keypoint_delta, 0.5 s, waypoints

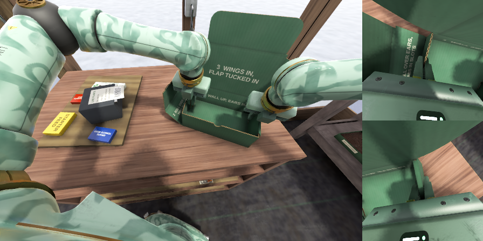R 259 333 270, 14 93 34, 93 -1 -37, 9. L 41 329 346, 9 97 22, 92 0 -38, 2. Base. Camera 372, 0 80 61, 100 0 0

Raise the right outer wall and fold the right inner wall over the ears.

R499505502503499497494500501 L499480503510500494488500503 B500500500
